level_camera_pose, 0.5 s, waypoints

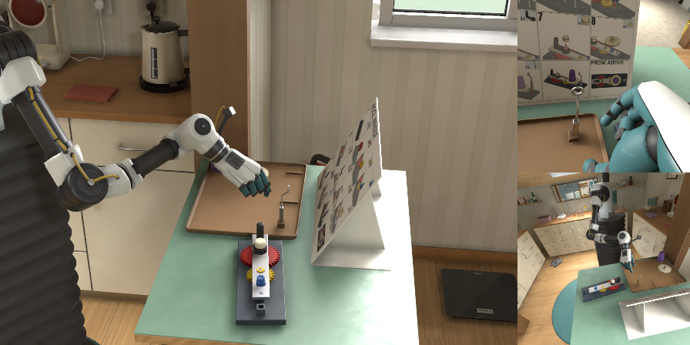R -5 1008 1657, 29 91 29, 78 -5 -62, 27, tips 15 18 124, 15 76 125, 6 44 74, -10 40 66, -22 39 60. Base. Camera 1130, 0 50 87, 100 0 0
R499752664529591529578495438027t500500500i500500500m500500500r500500500l500500500 B500500500

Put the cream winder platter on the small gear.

R497753713512590542598496480027
